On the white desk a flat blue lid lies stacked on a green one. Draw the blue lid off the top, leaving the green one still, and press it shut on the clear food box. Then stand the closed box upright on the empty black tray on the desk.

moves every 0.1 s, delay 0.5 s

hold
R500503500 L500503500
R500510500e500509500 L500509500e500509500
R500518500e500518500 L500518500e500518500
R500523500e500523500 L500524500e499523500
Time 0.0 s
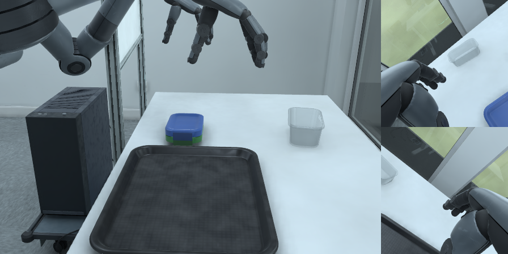C521 R518534423501600500600499493096t517487622i529606624m506607625r482607621e456505345 L498540522500600501400500507096t517513622i529394624m506393625r482393621e413556538

R500524500e500523500 L500525500e498523499
R500523500e500522500 L500523499e499522499
R500518500e500519500 L500518499e502519501
R500510500e501514501 L500510500e504514502
hold
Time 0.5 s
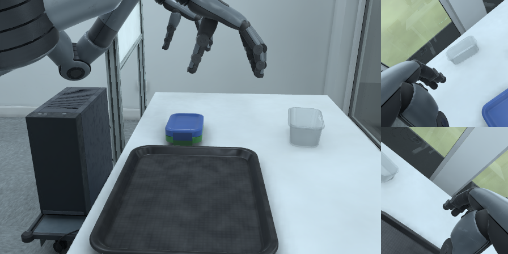C521 R518539423501600500600499493096t517487622i529606623m506607625r482607621e455509345 L498546522500600501400500507096t517513622i529394624m506393625r482393621e413560538

hold
hold
hold
hold
Lt500501499i500498499
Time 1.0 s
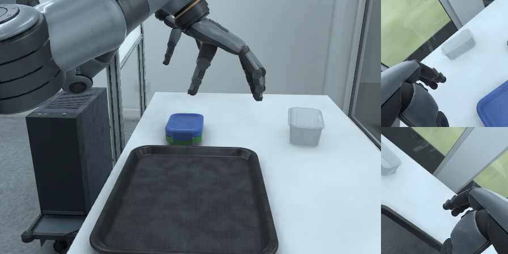C521 R518549423501600500600499493096t517487622i529606624m506607625r482607621e456520345 L499556522500600500400500507096t517513622i529394623m506393625r482393621e413571538

Lt500508497i501491496m500495498r500498499
Lt500516492i502484491m500490494r499492495
Lt500519488i502479485m500482487r498485490
Lt500516488i502483487m500482486r498483488
hold
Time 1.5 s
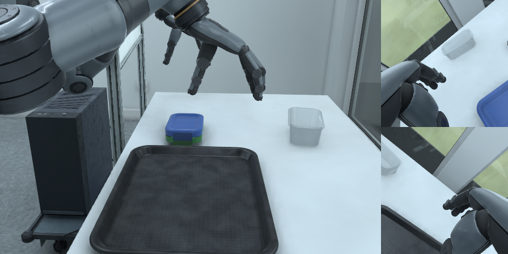C521 R518549423501600500600499493096t517487622i529606623m506607625r482607621e456520345 L499555522500600501400500507096t517513622i529394623m506393625r482393621e413571538

Lt500504496i501496495m500493495r499492494
Lt500502498m500497498r499494495
Lt500500499i500501500m500500501r500498499
R499497493 L499505493t500495504i499509507m500507505r501508507
R499491481 L499512481499500500500t500491509i499512510m500512510r501513510
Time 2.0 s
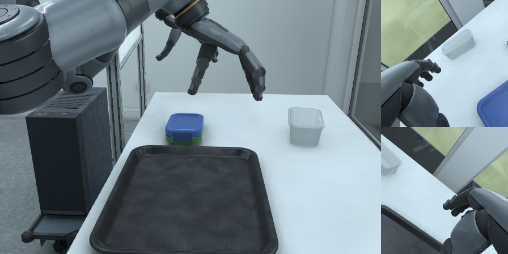C521 R518549423501600500600499493096t517487622i529606624m506607625r482607621e456520345 L499555522500600500400500507096t517533610i531375612m506376613r481379612e413571538

R498485469 L499520469498500500500t500488509i499512509m500512509r501513509
R497482461 L499527462498500500500t500492505i499505503m500507505r501506504
R497480457 L498532461497500500500t500497501i499505503m500505503r500504502
R498478456 L498534465497500500500m500503502
R497478456 L499533472497500500500i500502502r500501501
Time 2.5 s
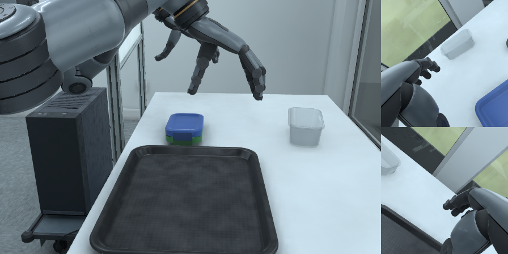C521 R517548422501600500600499493096t517487622i529606624m506607625r482607621e455520344 L498557520500600500400500507096t517534609i531376611m506374611r480375610e413572538

R497479455e476495477 L499529480t500499500
R498479455 L499520489t500497500
R498479455 Lt500498501i500502501m500501500
R497479457 L500502500t500492503i500505502m500503501
R497481461 Lt500499501i500500499m500500501
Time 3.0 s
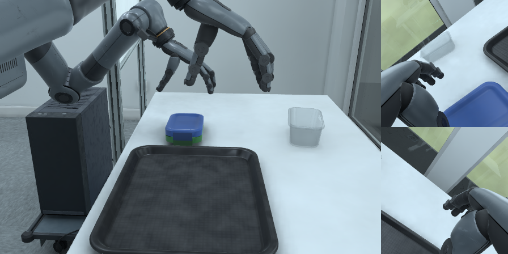C521 R516537399501600500600499493096t517487622i529606623m506607625r482607621e445516330 L498573501500600496400500507096t517524617i530386619m506385620r481386616e407577532

R498485468 Li500498499m500499500
R499488475
R500492485
R500497494
hold
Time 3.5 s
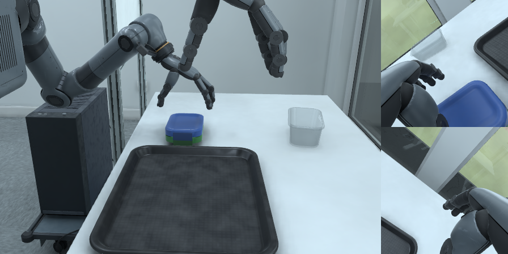C521 R514525375501600500600499493096t517487622i529606623m506607625r482607621e431512319 L498580497500600495400500507096t517519618i530389620m506387621r481385617e402579530

hold
L499510500i500501500r500501500
L499521499
L499526499
L499527500t500498501i500501501m500502501r500502501
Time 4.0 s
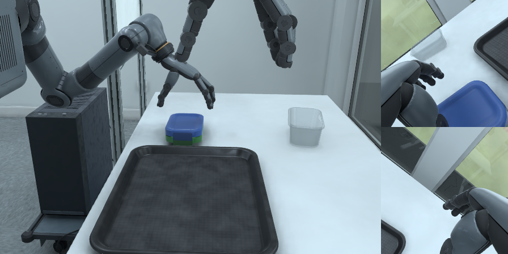C521 R514521366501600500600499493096t517487622i529606623m506607625r482607621e425509316 L498580497500600494400500507096t517520618i530386619m506385620r481385617e402579530

L499523500t500495502i500499500m500501500
L500517500t500489504i500503501m500503501
L500509500t500498501i500501500m500501500
Lt500495501i500503501m500502500
Lt500492502i500505502m500503501
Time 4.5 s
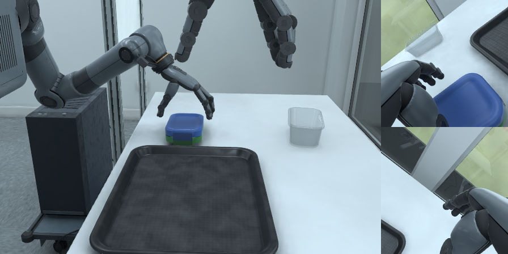C521 R514521366501600500600499493096t517487622i529606623m506607625r482607621e426509316 L497589496500600495400500507096t517521618i530387619m506385620r481386617e398580529

Lt500502500i500499500m500500501r500501501
L500500500t500500501i500502502m500505503r501506503
Lt500496502i499506504m500510503r501511503
Lt500491502i499510504m500511502r501511502
Lt500503499i500499500
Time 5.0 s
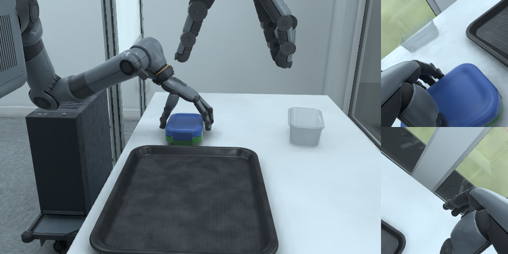C521 R514521366501600500600499493096t517487622i529606623m506607625r482607621e426509316 L497595496500600494400500507096t517512621i530390620m506388621r481388618e394581528

Lt500496501i500503501m500502500r500501500
Lt500478504i499511503m500505501r500503501
Lt501460504i499521505m500509501r500505501
Lt501457502i499522504m500512501r500506501
Lt502455502i498525505m500517500r500507501
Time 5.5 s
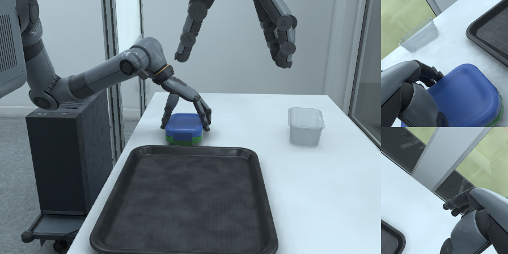C521 R514521366501600500600499493096t517487622i529606623m506607625r482607621e426509316 L497595496500600494400500507096t517511622i529393623m506398624r482398621e394581528

Li498526505
L500501500500500501500i498525505
Li498526505
hold
L500500500
L500493500
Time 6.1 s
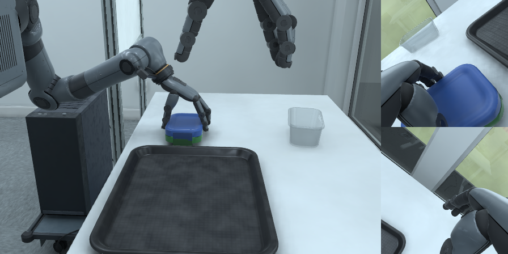C521 R514521366501600500600499493096t517487622i529606623m506607625r482607621e426509316 L497595496500600494400501507096t516509623i529395624m506398625r482398621e394581528

L500483500
L502472500
L505464500500501499500
L516462499500502498500t504455502i498524505
L529466498501502497500
L540479497501502497500
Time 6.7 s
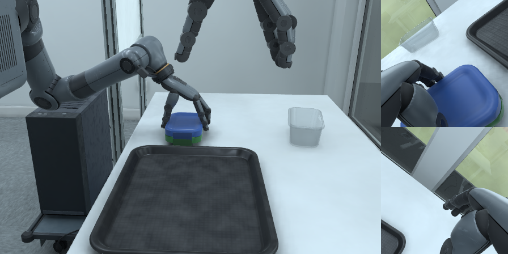C521 R514521366501600500600499493096t517487622i529606623m506607625r482607621e426509316 L497593496499600494400500507096t516509623i529395624m506398625r482398621e395581528

L547491496500503496500
L550498496500503495500
L550500496501503495500
L550501496501503494500
L550501496500503494500
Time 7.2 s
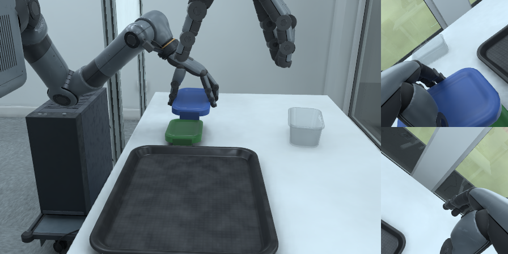C521 R514521366501600500600499493096t517487622i529606623m506607625r482607621e426509316 L502577496501600494400502509096t516509623i529395624m506398625r482398621e410578530

L549501496500504494500
L549501496500504494500i499524505r500508502
L550502496501503495500
L550502496501502495500
L546504496500502495500i499524505r500507501
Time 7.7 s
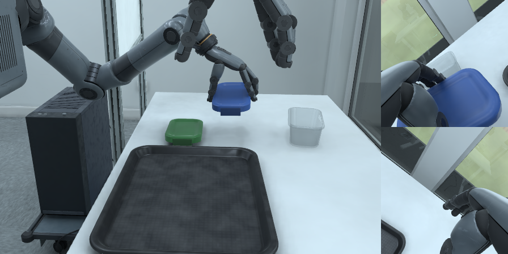C521 R514521366501600500600499493096t517487622i529606623m506607625r482607621e425509316 L531573494509599495402510514096t517510623i529395624m506399625r482398621e429572527

L542506496500502496500
L534507498500502497500
L525507498500501497500
L513506499t502454502i499523505r500507501
L504503500i499523505r500507501
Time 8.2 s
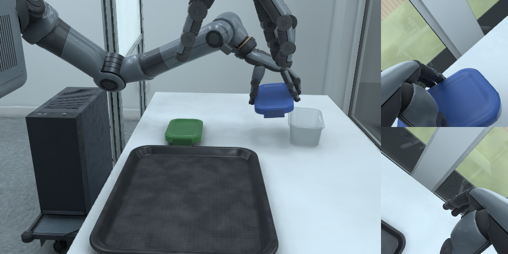C521 R514521366501600500600499493096t517487622i529606623m506607625r482607621e426509316 L559574492517598495404517520096t517510623i529395624m506399625r482398621e446563519

Li499523505r500507501
Li499523505r500508501
Li499523505r500508501
L500502501496501499500i499523505r500508502
L500504502492501498500i499523505r500508502
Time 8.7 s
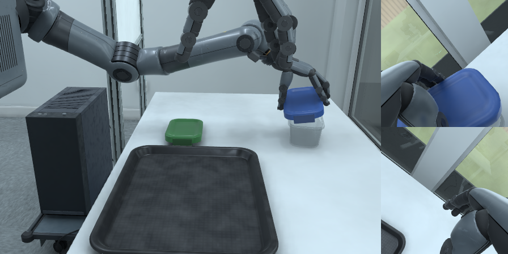C521 R514521366501600500600499493096t517487622i529606623m506607625r482607621e425509316 L575576491521598494405522523096t517510623i529395624m506399625r482398621e456555512

L499505504491501498500i499523505r500508502
L499506503491501499500i499523505r500507501
L500507502494501499500i499523505r500507501
L500510500i499523505r500507501
L500509500i499523505r500507501
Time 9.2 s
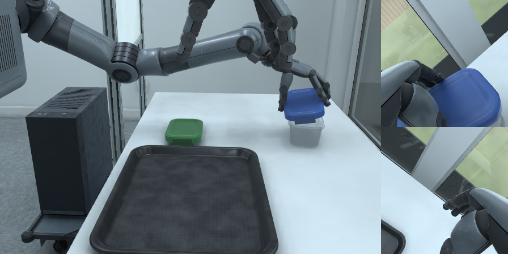C521 R514521366501600500600499493096t517487622i529606623m506607625r482607621e426509316 L575577491522597492405523523096t517510623i529395624m506399625r482398621e456556512

L501507499i499523505r500507501
L503503499i499523505r500507501
L504500499i499523505r500508501
L505499499i499523505r500508502
L505500499500500501500i499522505r500508502
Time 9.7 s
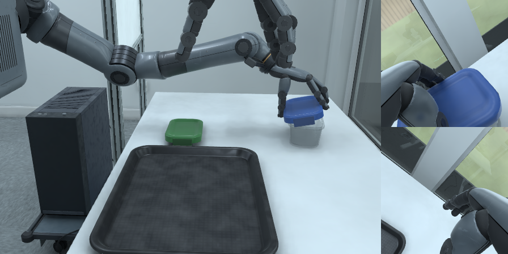C521 R514521366501600500600499493096t517487622i529606623m506607625r482607621e426509316 L575581491524595480406528521096t517510623i529395624m506399625r482398621e454558513

L504501499501500504500i499522505r499508502
L504503499502500508500i499522505r499507501
L504503499503500511500i499522505r499507501
L503504499503500511500i499522505r499507501
L502504499503500510500i500522505r499507501
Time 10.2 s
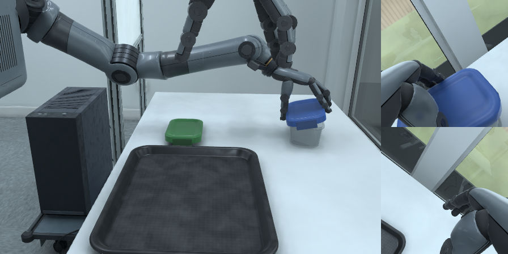C521 R514521366501600500600499493096t517487622i529606623m506607625r482607621e426509316 L577582491524595480406528521096t517510623i529395624m506399625r482398621e455557511

L501504499503500509500i500522505r499507501
L500505500502500505500i500522505r499508501
L499506500i500522505r499508502
L500504501500500500500i500522505r499508502
Li500522505r499508502
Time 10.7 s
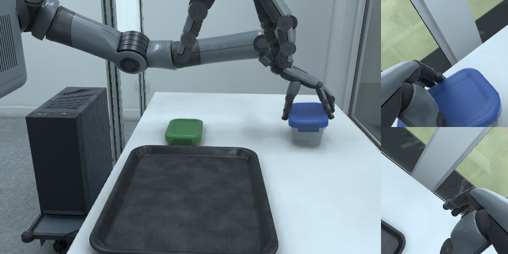C521 R514521366501600500600499493096t517487622i529606623m506607625r482607621e426509316 L579585491507598484403511522096t517510623i529395624m506399625r482398621e462547506

Lt501454502i500522505r499507501
L499504500i500522505r499507501
Li500522505r499507501
Lt502454502i500522505r499508501
Li500522505r499508502
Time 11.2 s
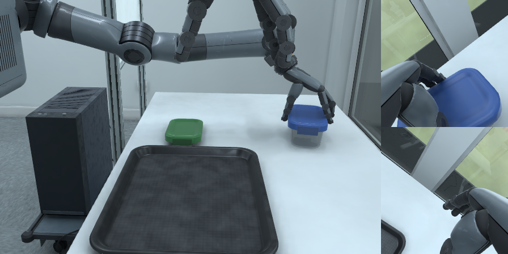C521 R514521366501600500600499493096t517487622i529606623m506607625r482607621e426509316 L579586491501599486403504522096t517510623i529395624m506399625r482398621e466541502

L500508500i500522505r499508502
L500512500i500522505r499508502
L499515501t503454502i500522505r499507501
L499518501i500522505r499507501
L499519501t502455502i498527505r500505501
L499521501
